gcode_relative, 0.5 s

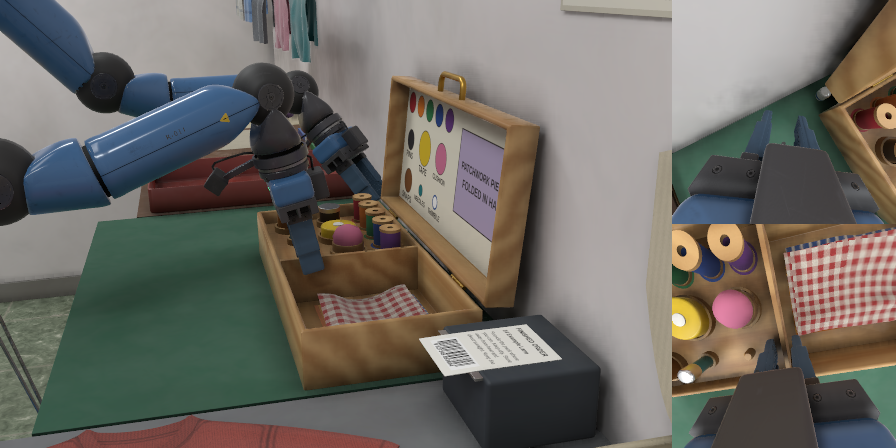R 583 -138 827, 21 0 -98, 1 -100 0, 23. L 746 166 819, 52 -39 -76, -60 -80 0, 34. Base. Camera 453 -1056 1177, 17 94 -31, 98 -19 -3

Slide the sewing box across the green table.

T1 G91 G1 X0.0 Y0.0 Z0.0 A0.0 B0.0 C0.0 S1.9
